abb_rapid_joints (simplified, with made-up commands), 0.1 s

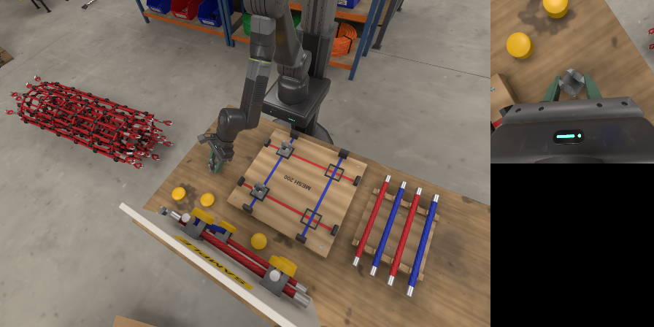R joints -3 38 105 -58 17 83, 611 -61 26, 46 -23 -86, -45 -89 0, 43. Torso joints 372. Base. Camera 887 381 817, -37 -37 -85, -54 83 -12
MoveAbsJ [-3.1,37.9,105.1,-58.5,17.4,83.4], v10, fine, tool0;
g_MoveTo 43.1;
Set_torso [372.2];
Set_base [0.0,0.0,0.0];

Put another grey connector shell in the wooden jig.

MoveAbsJ [-3.7,36.5,104.0,-52.0,18.8,76.4], v300, fine, tool0;
g_MoveTo 25.9;
Set_base [0.0,-0.1,0.0];
